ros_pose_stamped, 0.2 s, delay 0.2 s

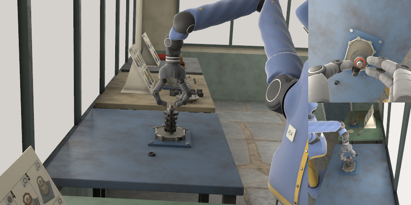R 409 -589 137, 1 1 -100, -100 -4 -1, 33, tips 0 -29 159, 15 27 160, -15 27 161. Base. Camera 868 1188 567, -21 -95 -22, -98 21 3
pose: {position: {x: 0.4089, y: -0.5887, z: 0.1369}, orientation: {x: -0.722, y: 0.692, z: 0.002, w: 0.008}}
gripper: {position: 0.0329}
thumb: {thumb_x: 0.0000, thumb_y: -0.0286, thumb_z: 0.1585}
index: {index_x: 0.0152, index_y: 0.0267, index_z: 0.1603}
middle: {middle_x: -0.0152, middle_y: 0.0268, middle_z: 0.1605}
base: {forward: 0.0000, left: 0.0000, turn_left: 0.000}

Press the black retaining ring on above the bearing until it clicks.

pose: {position: {x: 0.4260, y: -0.5556, z: 0.1696}, orientation: {x: -0.722, y: 0.692, z: 0.002, w: 0.007}}
gripper: {position: 0.0305}
thumb: {thumb_x: 0.0000, thumb_y: -0.0273, thumb_z: 0.1586}
index: {index_x: 0.0152, index_y: 0.0252, index_z: 0.1602}
middle: {middle_x: -0.0152, middle_y: 0.0255, middle_z: 0.1605}
